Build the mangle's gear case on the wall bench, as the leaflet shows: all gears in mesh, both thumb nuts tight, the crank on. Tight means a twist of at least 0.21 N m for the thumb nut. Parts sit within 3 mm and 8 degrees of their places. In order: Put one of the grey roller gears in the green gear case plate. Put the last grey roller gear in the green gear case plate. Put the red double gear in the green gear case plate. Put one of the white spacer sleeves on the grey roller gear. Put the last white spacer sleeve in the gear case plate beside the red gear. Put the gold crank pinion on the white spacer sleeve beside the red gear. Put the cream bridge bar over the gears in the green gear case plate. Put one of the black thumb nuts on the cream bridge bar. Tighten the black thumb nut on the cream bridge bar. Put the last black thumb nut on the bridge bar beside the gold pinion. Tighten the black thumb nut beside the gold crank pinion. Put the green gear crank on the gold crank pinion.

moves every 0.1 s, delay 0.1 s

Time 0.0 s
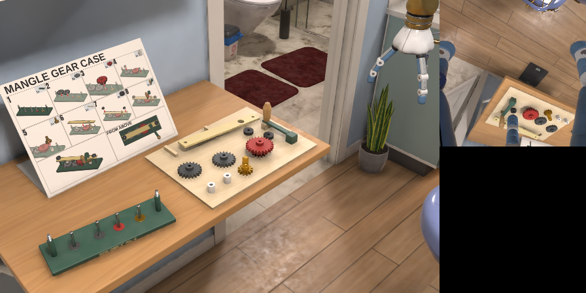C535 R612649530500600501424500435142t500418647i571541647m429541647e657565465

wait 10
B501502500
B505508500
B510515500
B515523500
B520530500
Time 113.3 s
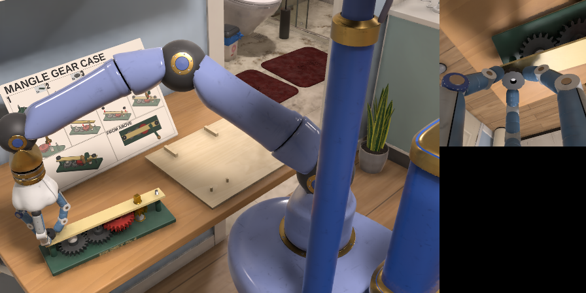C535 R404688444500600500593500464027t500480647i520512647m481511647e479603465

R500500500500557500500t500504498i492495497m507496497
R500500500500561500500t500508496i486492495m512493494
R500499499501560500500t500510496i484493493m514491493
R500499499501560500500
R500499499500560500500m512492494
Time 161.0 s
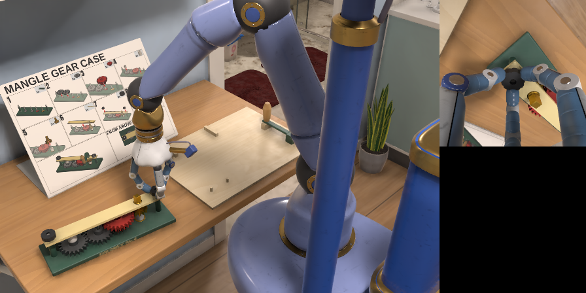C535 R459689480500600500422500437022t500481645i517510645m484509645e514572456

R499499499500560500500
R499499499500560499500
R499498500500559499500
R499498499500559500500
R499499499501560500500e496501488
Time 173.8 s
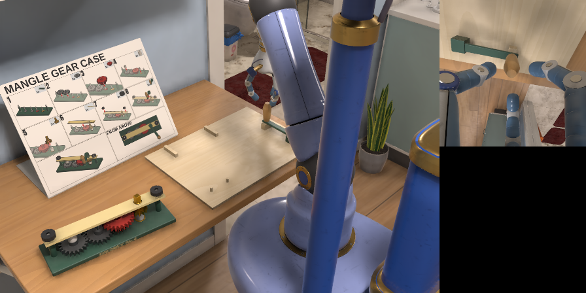C535 R532683571500600500460500592047t500468647i528515646m473516646e523587497

R500523500
R500518500t500503500i498499500m501499500
R500512500t500505500i496498500m503498500
R500507500t500505500
R500504500t500505500i496498500m503498500
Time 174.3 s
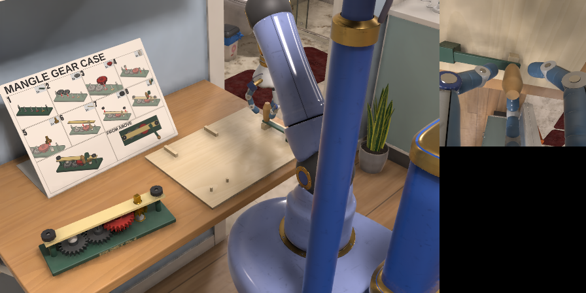C535 R532692571500600500460499592041t500473647i525514646m475515646e522590500

Rt500505500i496498500m503498500
Rt500505500i496498500m503498500
Rt500505500i496498500m503498500
Rt500505500i496498500m503498500
Rt500505500i496498500m503498500
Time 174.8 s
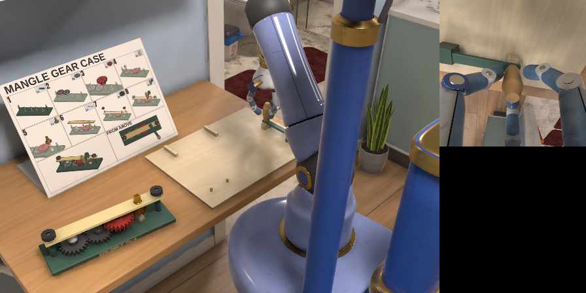C535 R532693571500600501460499592029t500480647i520511647m479512646e522590500

Rt500505500i496498500m503498500
Rt500499500i496498500m503498500
Ri496497500m503498501
R500498500i500500499m503498501
R501493500i501500500m504498500
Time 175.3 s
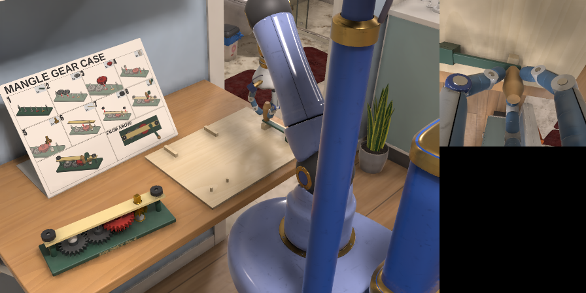C535 R532692571500600501460499592023t500480647i516509647m482510647e522590500

R500486499t500505498i494497497m505497497
R499478498t500513494i483490491m515492491
R498472497t500521490i474485484m523487485
R495473494t500522488i473484482m525486483
R492478491i474485483m524487484
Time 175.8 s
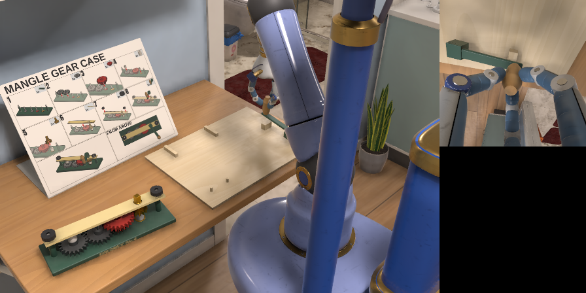C535 R530680569499600501460499592019t500482646i514509646m484508646e523586495

R493486491
R495492493
R497496496
hold
hold
